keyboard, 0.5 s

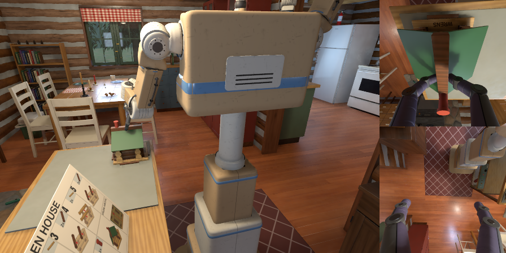R 468 76 1130, 0 100 0, -97 0 -24, 126, tips 0 -74 146, 0 74 147. L -352 458 1051, -30 95 -5, 24 3 -97, 15, tips 0 16 145, 0 -16 146. Base. Camera 635, 0 40 92, 100 1 0

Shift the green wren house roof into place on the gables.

L> d3 f2 s1 x15
